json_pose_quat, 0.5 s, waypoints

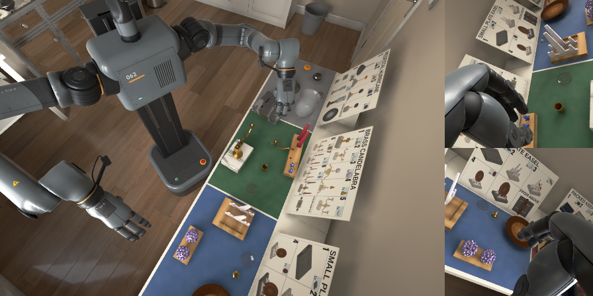R 503 -299 323, 0 0 -100, 97 26 0, 96, tips 17 -13 122, 29 106 123, 6 107 125, -18 107 121. L 461 348 304, 1 -1 -100, -87 50 -1, 17, tips 16 -30 123, 25 -64 125, 6 -63 124, -13 -40 66. Base. Camera 756 -137 996, -37 26 -89, 59 81 0
{"right": {"position": [0.503, -0.299, 0.323], "rotation": [0.000, -0.608, -0.794, -0.001], "gripper": 0.096, "thumb": [0.017, -0.013, 0.122], "index": [0.029, 0.106, 0.123], "middle": [0.006, 0.107, 0.125], "ring": [-0.018, 0.107, 0.121]}, "left": {"position": [0.461, 0.348, 0.304], "rotation": [0.001, -0.500, 0.866, -0.004], "gripper": 0.017, "thumb": [0.016, -0.030, 0.123], "index": [0.025, -0.064, 0.125], "middle": [0.006, -0.063, 0.124], "ring": [-0.013, -0.040, 0.066]}, "base": [0.000, 0.000, 0.000]}

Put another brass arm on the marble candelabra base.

{"right": {"index": [0.029, 0.106, 0.124]}, "left": {"position": [0.469, 0.362, 0.182], "rotation": [0.248, -0.375, 0.890, 0.072], "gripper": 0.024, "thumb": [0.016, -0.026, 0.123], "index": [0.025, -0.067, 0.125], "middle": [0.006, -0.067, 0.124], "ring": [-0.013, -0.040, 0.067]}}
